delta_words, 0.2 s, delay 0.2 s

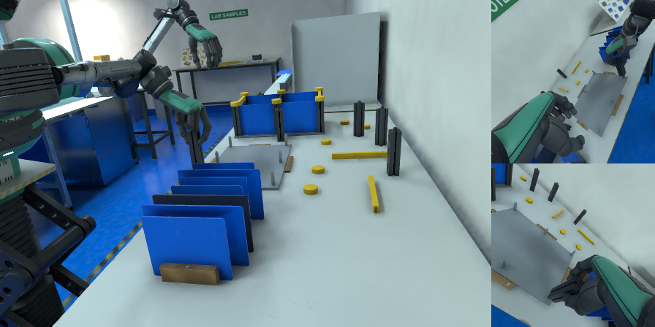R -158 243 862, 0 100 -2, 98 0 -19, 21, tips 15 29 124, 24 65 125, 6 64 125, -10 42 56, -22 42 51. L -147 85 1178, 0 100 -1, -73 1 68, 42, tips 15 -19 124, 21 -75 125, 4 -76 125, -12 -76 122, -27 -78 109. Base. Camera 1184, -4 35 93, 100 10 0

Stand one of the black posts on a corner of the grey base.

R down 33 tipaway 0 close 15t501517495i499492497m500490496r500500500l500500500 L right 0 open 1t500500500i500500500m500499499r500500500l500500500
